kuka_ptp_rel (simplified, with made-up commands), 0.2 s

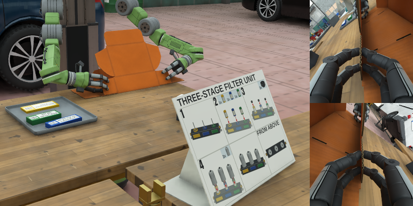R joints 25 17 26 31 113 -123 -14, 555 -164 41, 18 94 -28, 82 2 57, 0, tips 18 -4 146, 18 8 146, -18 6 145, -18 -6 145. L joints 26 16 27 32 112 -123 -14, 553 170 40, 19 -94 -29, -82 1 -57, 0, tips 19 5 145, 18 -7 145, -18 -5 145, -18 7 145. Torso joints 693. Base. Camera 2145 -1054 602, -76 56 -33, 58 81 3

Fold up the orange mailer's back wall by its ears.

R: PTP_REL {A1 0.13, A2 -1.96, A3 2.15, A4 -0.49, A5 -0.10, A6 2.20, A7 7.62}
L: PTP_REL {A1 0.15, A2 -2.08, A3 2.37, A4 -0.53, A5 0.06, A6 1.95, A7 8.09}
L: SET_index({index_x 0.0, index_y -1.2, index_z 1.2})
L: SET_middle({middle_x 0.0, middle_y -0.6, middle_z 1.0})
